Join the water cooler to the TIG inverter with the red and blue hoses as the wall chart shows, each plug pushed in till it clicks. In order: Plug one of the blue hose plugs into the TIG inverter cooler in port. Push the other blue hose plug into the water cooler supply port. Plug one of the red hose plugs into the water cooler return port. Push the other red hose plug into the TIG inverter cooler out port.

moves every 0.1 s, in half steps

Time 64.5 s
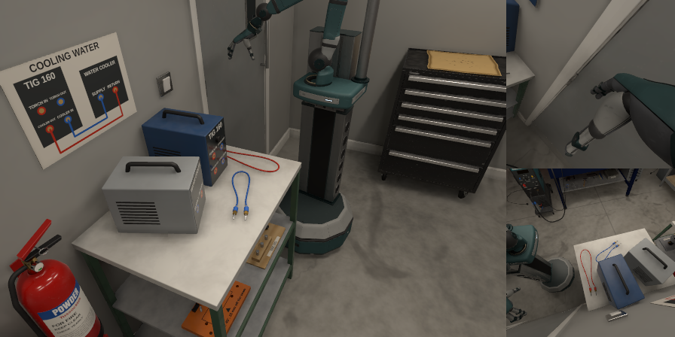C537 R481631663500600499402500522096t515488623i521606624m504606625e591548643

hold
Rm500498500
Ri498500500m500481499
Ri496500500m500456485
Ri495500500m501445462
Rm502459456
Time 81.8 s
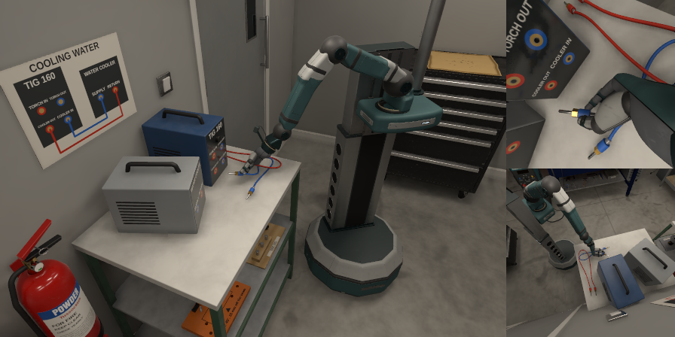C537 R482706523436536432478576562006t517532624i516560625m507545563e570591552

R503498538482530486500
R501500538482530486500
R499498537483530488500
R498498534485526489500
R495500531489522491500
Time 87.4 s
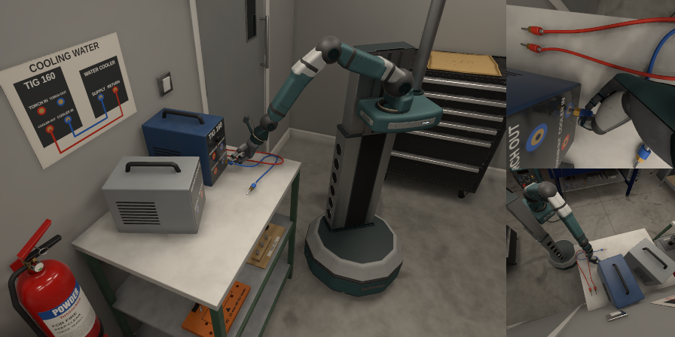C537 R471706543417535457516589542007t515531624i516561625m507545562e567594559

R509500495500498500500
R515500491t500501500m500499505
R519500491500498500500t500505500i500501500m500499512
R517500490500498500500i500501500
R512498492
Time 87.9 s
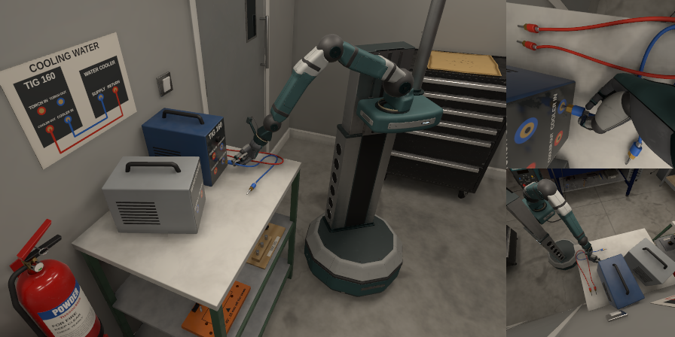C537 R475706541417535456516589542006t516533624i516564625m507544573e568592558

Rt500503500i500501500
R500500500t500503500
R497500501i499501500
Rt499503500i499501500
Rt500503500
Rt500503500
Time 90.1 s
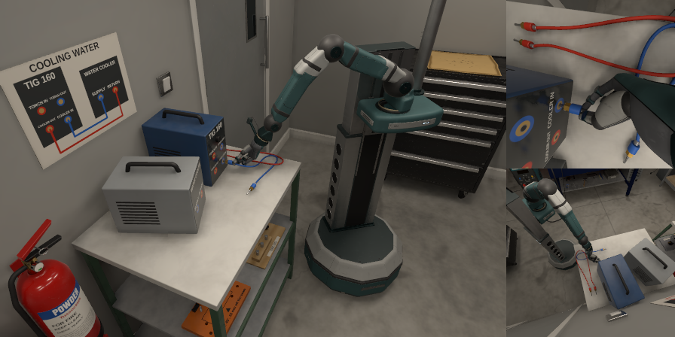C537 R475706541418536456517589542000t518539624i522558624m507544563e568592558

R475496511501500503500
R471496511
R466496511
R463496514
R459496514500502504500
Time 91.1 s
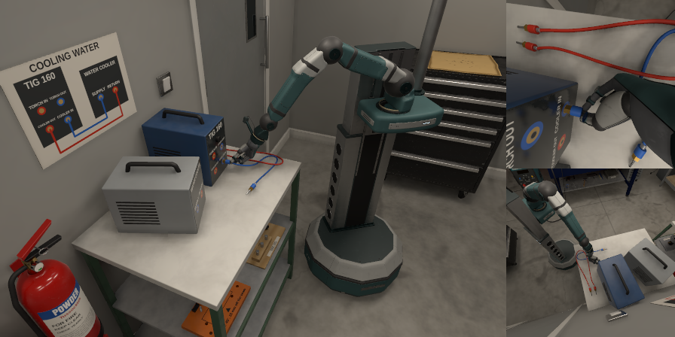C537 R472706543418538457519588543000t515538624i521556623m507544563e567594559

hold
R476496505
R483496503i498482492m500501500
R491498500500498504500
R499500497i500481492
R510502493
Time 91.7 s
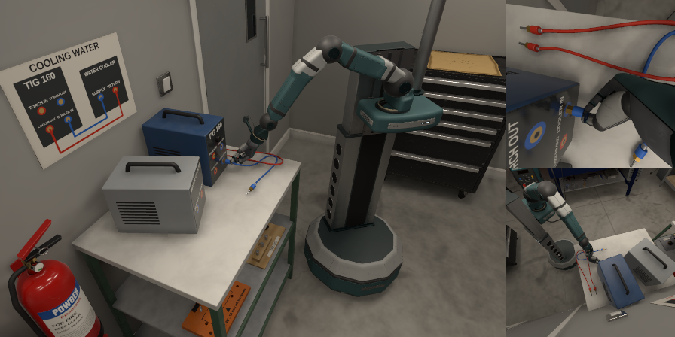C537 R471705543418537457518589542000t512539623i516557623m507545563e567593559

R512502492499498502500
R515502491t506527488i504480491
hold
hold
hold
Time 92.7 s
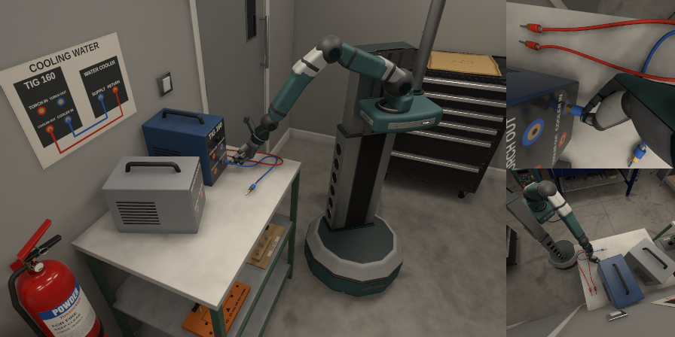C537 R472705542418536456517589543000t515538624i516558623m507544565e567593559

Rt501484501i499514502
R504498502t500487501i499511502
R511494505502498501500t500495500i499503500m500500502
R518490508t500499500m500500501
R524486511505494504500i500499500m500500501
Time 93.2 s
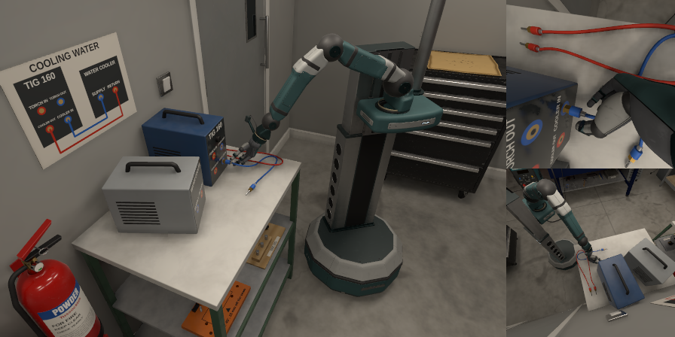C537 R474704543418536456516589543020t515522624i515571625m506543573e568591559

R525484509510486507500
R523484508516480509500
R517484506519476511500
R514486502521474512500
R511486500521474512500
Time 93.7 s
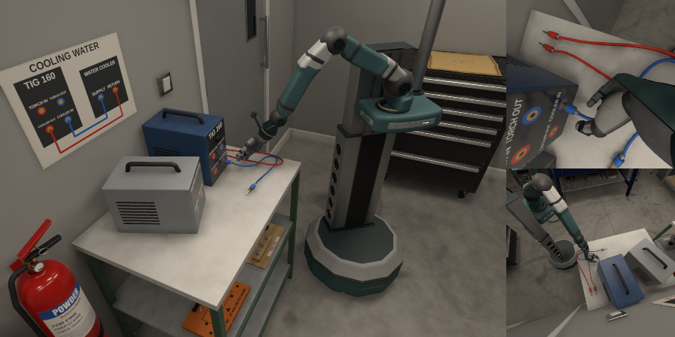C537 R479700545424536446499582557020t515522625i515571626m506543574e571586561

R510488498520474513500
R511490496520474513500
R511490494520474513500
R512492492520474513500
R514494489522476514500
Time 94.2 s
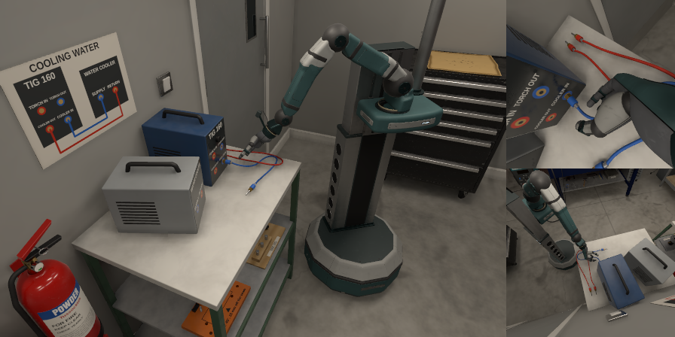C537 R483697543433539437474568569020t515523625i515571626m506543574e572584561

R515494487522476514500
R515496485522476514500
R516496483522476514500
R517498481522476514500
R517498481522476514500
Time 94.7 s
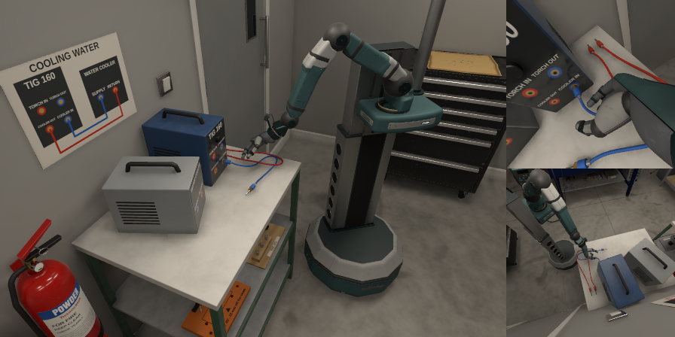C537 R487697539443545431450548572020t515523625i515571626m506543574e573583560

R520500480522476514500
R521502479522476514500
R521504477523478512500
R521504477523478512500
R522504475525478513500
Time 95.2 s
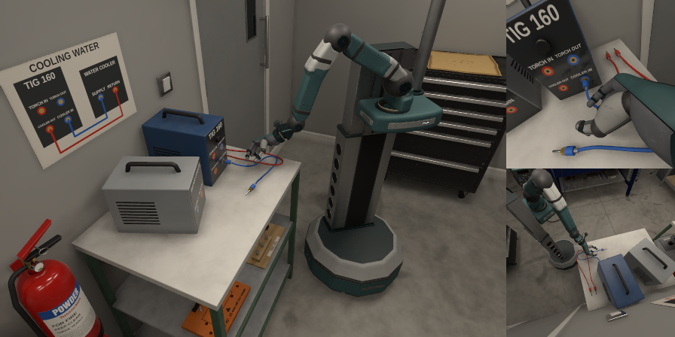C537 R493697534452553431431525567020t515523625i515571626m506543574e573583558

R522504475525476513500
R522506475525478513500
R524506476523478512500
R521504477521480512500
R519504478517484510500
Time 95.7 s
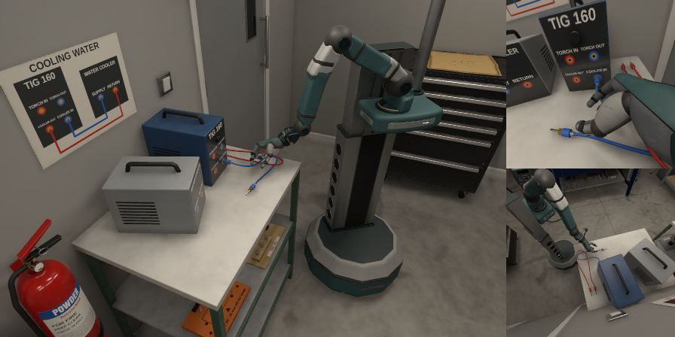C537 R499699528459563435416502555020t515523625i515571626m506543574e573584555

R514504484515488507500
R509504489511490505500
hold
R502500496
hold
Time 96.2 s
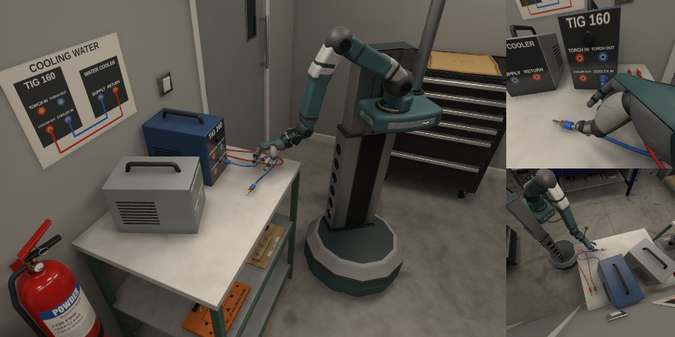C537 R501700526461567437413494548020t515523625i515571626m506543574e573585554

hold
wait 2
B504500497
B517500487
B532499475
B543499466
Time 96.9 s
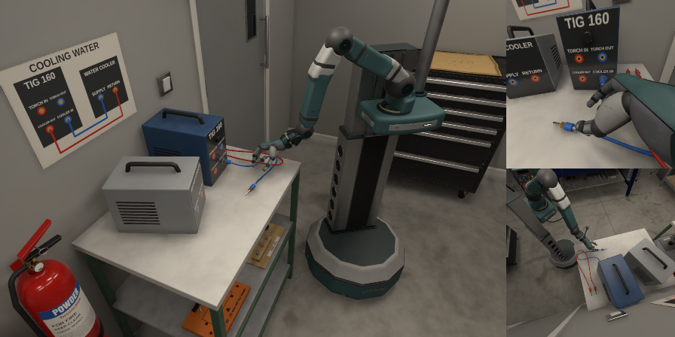C537 R500700525458567438415494552020t515523625i515571626m506543574e573585549

R501500498 B545499466
B537499471
B522500482
R501500503
hold
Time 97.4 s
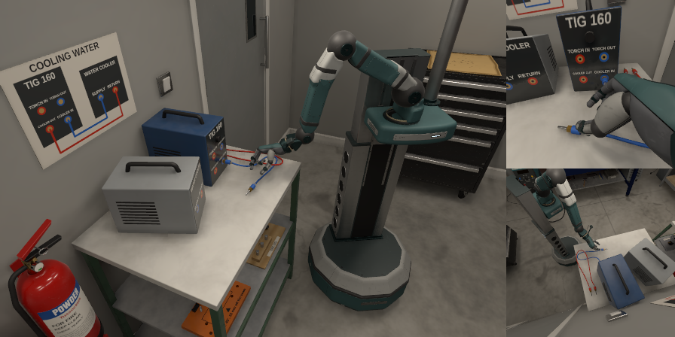C537 R498700521453567442419494559020t515523625i515571626m506543574e573585540

hold
hold
hold
hold
hold
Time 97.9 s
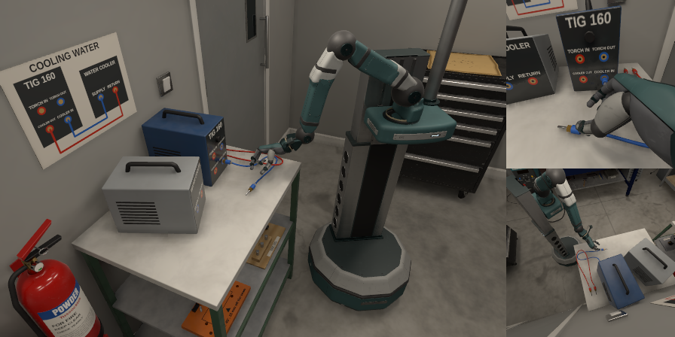C537 R498700521453567442419494559020t515523625i515571626m506543574e573585540

R501540503
R501574507499502502500
R499558506
R500520504
hold
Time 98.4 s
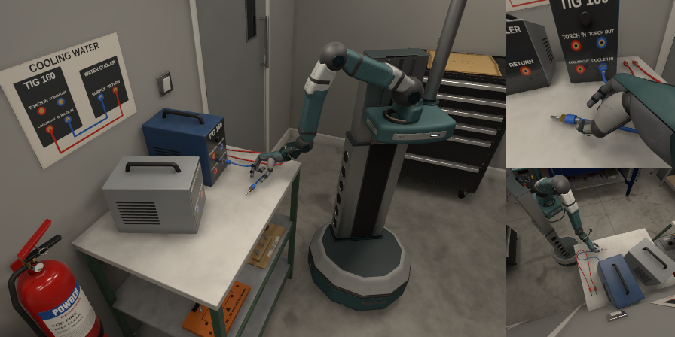C537 R498710522452566442420494559020t515523625i515571626m506543574e568594539

hold
R493504490500498500500t500501500i500499500
R488508482498498499500t500507499i500494499m500500499
R485512474496498500500t500501500i500499500m500500501
R485514474496498500500t500508498i500492498m500500499
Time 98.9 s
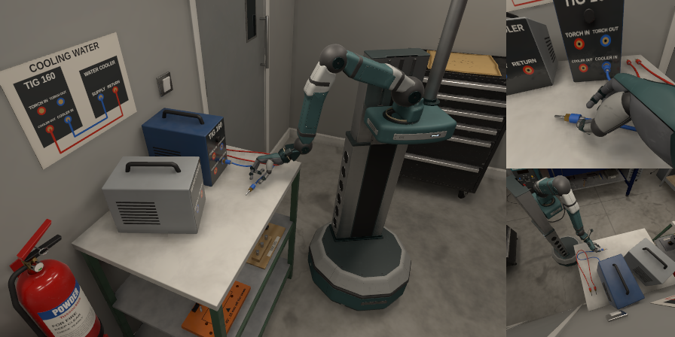C537 R497712518453565441419495558015t515526624i515568625m506543574e567596538

R487518479498498499500t500498500i500501500m500500501
R491516485498498499500
R495514491
R498510495
R499506497
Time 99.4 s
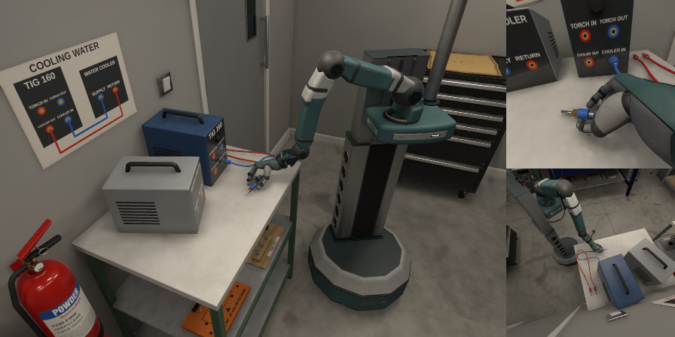C537 R494716515454565439418496557016t515525624i516569625m506543574e565600536

R500502500
hold
Rt500504500i500496500
hold
Rt500504500
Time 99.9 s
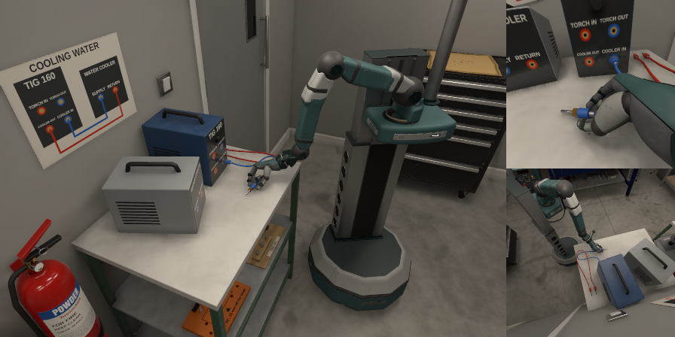C537 R494716515454565439418496557012t515528624i516566625m506543574e565600536

Rt500503500i500496500
Rt500503500i500496500
Rt500503500i500496500
Rt500503500i500496500
Rt500499500i500499500
Rt501513496i502486495m500500498
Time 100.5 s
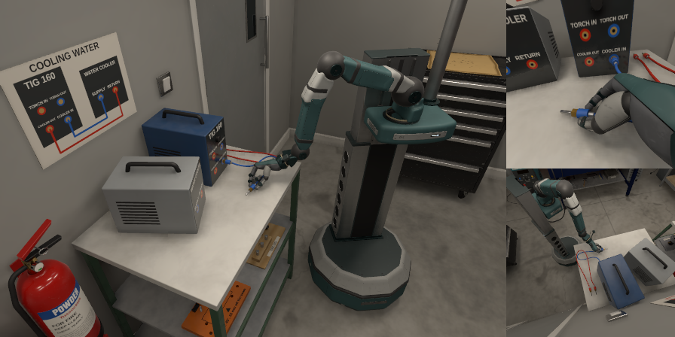C537 R494716515454565439418496557007t515530624i516562626m506543574e565600536

Rt503527489i505474488m500500497
Rt504536483i506467482m500500497
Rm500500497
Ri507467482m500500497
Rm500500497
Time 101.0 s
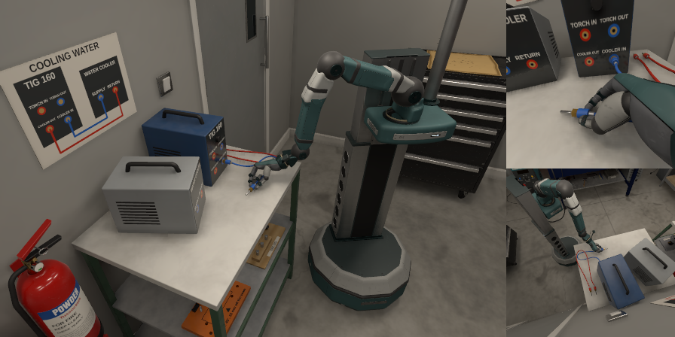C537 R494716515454565439418496557004t515533623i516560625m506544570e565600536

Rm500500497
R500498500
R499488497498500499500m500500497
R498478495495502498500
R494476489489504495500m500500497
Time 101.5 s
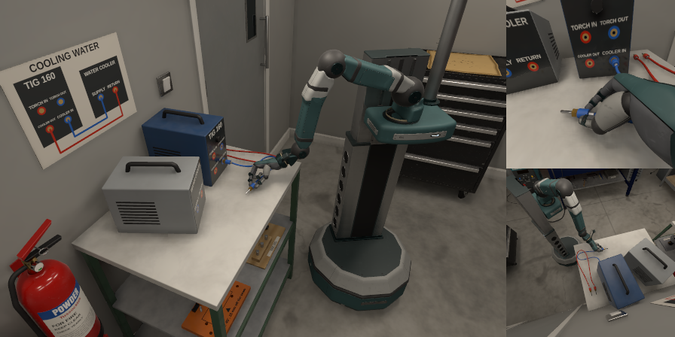C537 R494714514454564438419498558004t515533623i516560625m506544566e566598536

R491478481485506495500
R489480475479508493500
R486480472476510489500m500501498
R483482468473512488500
R481486463471514487500
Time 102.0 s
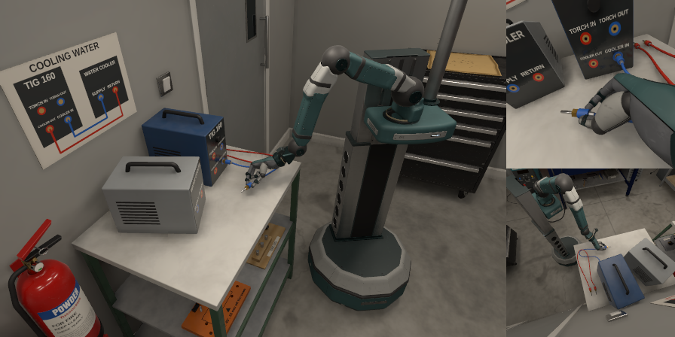C537 R491708507453555430424516563004t515533623i516560625m506545563e568595533

R481488463471514487500
R481488463471514487500
R481490463470516484500
R482492461470516484500
R482494461472516485500
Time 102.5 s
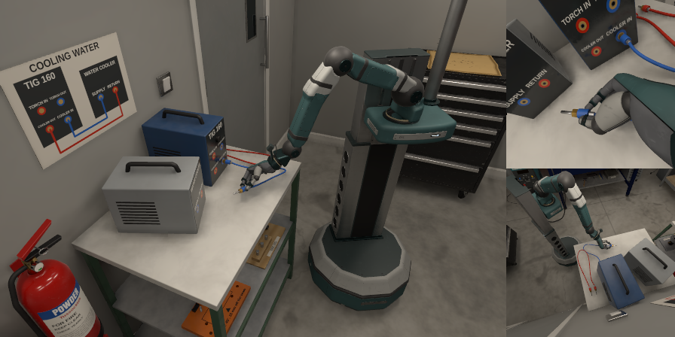C537 R486705496449540424438544565004t515533623i516560625m506545563e569595528

R482494461472516485500
R482494461472516485500
R482496461472518483500
R482496461474518484500
R483494460474518484500
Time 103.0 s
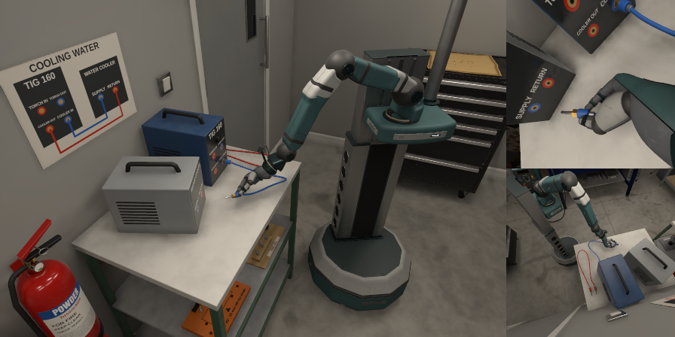C537 R480703486442528424456568559004t515533623i516560625m506545563e570596523

R481494459474518484500
R481494459475520482500
R480494461475520482500
R479494460475520482500
R477496459477520483500
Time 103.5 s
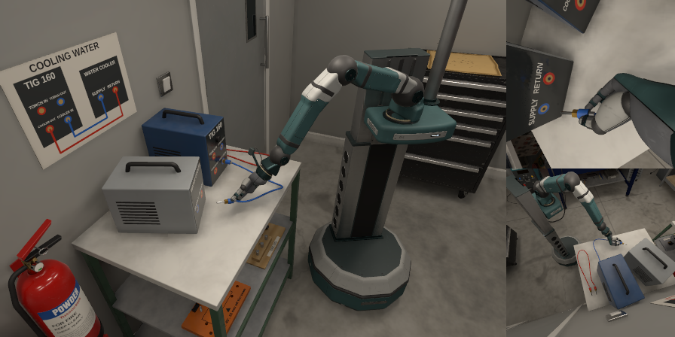C537 R475702476433521429476584548004t515533623i516560625m506545563e571599518

R476494461477522483500
R477494463479520484500
R476496470484516486500
R478498477487514490500t507534483
R480498482490512493500
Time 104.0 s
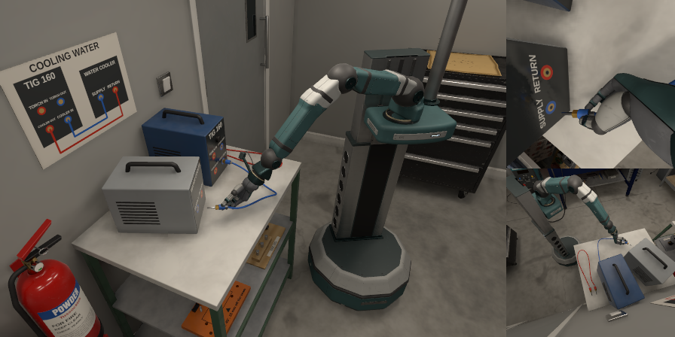C537 R468701467424519438497594533004t514533623i516560625m506545563e570605514

R482498487494508495500
R484500493497504497500
R491500496498502499500
hold
hold
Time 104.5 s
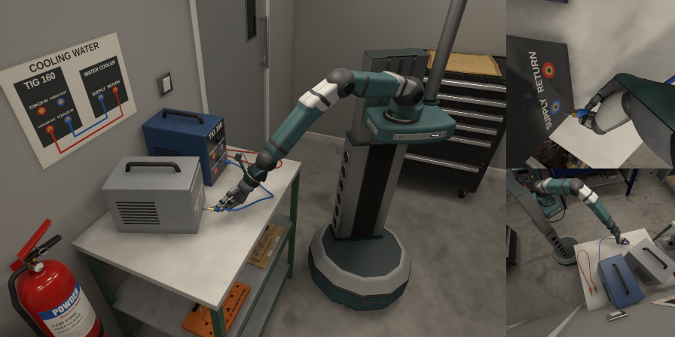C537 R464700465422519441501596530004t515533623i516560625m506545563e569608514

hold
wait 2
R493504506500502500500
R484506511
R484508511500502500500
R488504508500502500500
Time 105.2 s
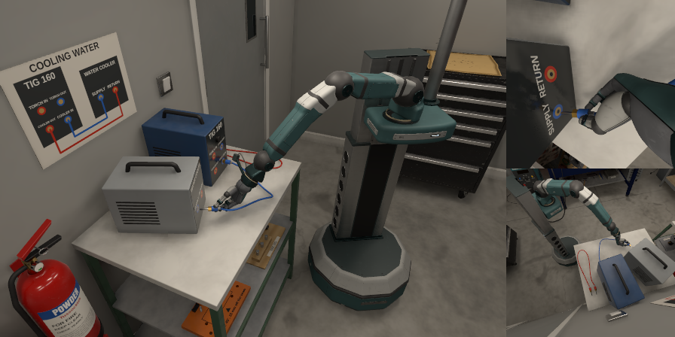C537 R462702466421519442501595530004t515533623i516560625m506545563e568610514

R493502506
hold
hold
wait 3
R498498499
hold
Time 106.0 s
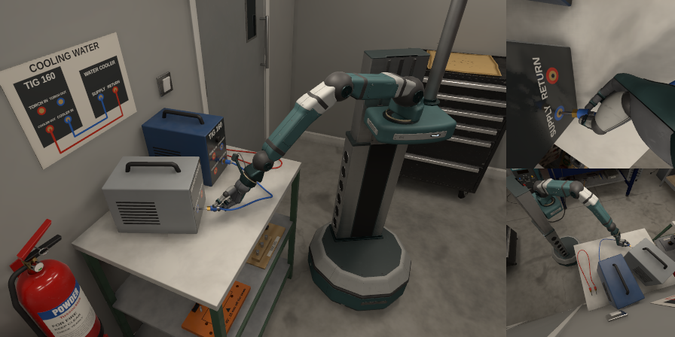C537 R461702467421519442501595530004t515533623i516560625m506545563e568611514

R498498499
hold
R496500500
R494500499
R494500499
R496498500
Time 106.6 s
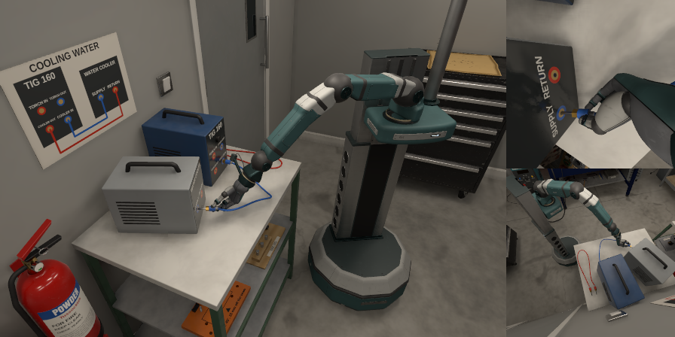C537 R460702466421519442501595530004t515533623i516560625m506545563e568612514

R494498499
R492500499
R490500498
R490498498
R489496495498502499500
